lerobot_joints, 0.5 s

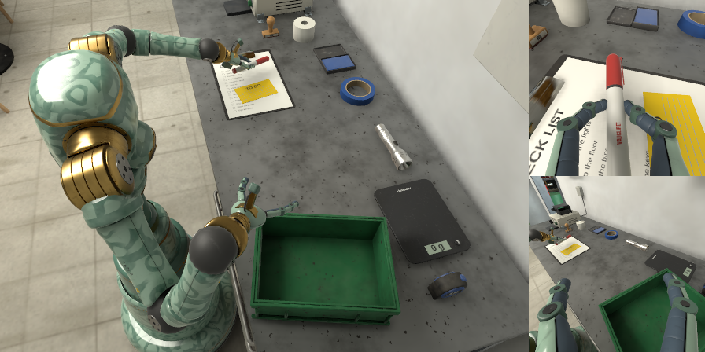R joints 16 40 43 131 97 -97 77, 312 -259 1199, 66 65 -37, 71 -71 0, 83, tips 0 -50 96, 0 49 97. L joints 3 65 -16 92 30 -28 132, 442 426 933, 80 15 -58, 19 -98 0, 11, tips 0 10 96, 0 -12 96. Torso joints 455. Camera 205 -618 1762, 15 57 -81, 97 -26 0
{"right_j1.pos": 16.1, "right_j2.pos": 39.5, "right_j3.pos": 43.2, "right_j4.pos": 131.1, "right_j5.pos": 97.2, "right_j6.pos": -96.5, "right_j7.pos": 76.9, "right_grip.pos": 100, "right_thumb_x.pos": 0.0, "right_thumb_y.pos": -49.9, "right_thumb_z.pos": 96.1, "right_index_x.pos": 0.0, "right_index_y.pos": 49.0, "right_index_z.pos": 96.6, "left_j1.pos": 3.4, "left_j2.pos": 64.9, "left_j3.pos": -15.7, "left_j4.pos": 91.6, "left_j5.pos": 29.8, "left_j6.pos": -28.3, "left_j7.pos": 132.0, "left_grip.pos": 14, "left_thumb_x.pos": 0.0, "left_thumb_y.pos": 10.0, "left_thumb_z.pos": 96.0, "left_index_x.pos": 0.0, "left_index_y.pos": -12.3, "left_index_z.pos": 96.2, "t1.pos": 455.2}

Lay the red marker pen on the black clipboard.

{"right_j1.pos": 16.0, "right_j2.pos": 39.4, "right_j3.pos": 43.2, "right_j4.pos": 131.2, "right_j5.pos": 97.1, "right_j6.pos": -96.5, "right_j7.pos": 76.8, "right_grip.pos": 100, "right_thumb_x.pos": 0.0, "right_thumb_y.pos": -49.2, "right_thumb_z.pos": 96.2, "right_index_x.pos": 0.0, "right_index_y.pos": 49.2, "right_index_z.pos": 97.2, "left_j1.pos": 8.5, "left_j2.pos": 65.7, "left_j3.pos": -26.2, "left_j4.pos": 76.8, "left_j5.pos": 41.5, "left_j6.pos": -13.4, "left_j7.pos": 121.5, "left_grip.pos": 0, "left_thumb_x.pos": 0.0, "left_thumb_y.pos": -5.3, "left_thumb_z.pos": 88.5, "left_index_x.pos": 0.0, "left_index_y.pos": 11.1, "left_index_z.pos": 83.8, "t1.pos": 455.5}
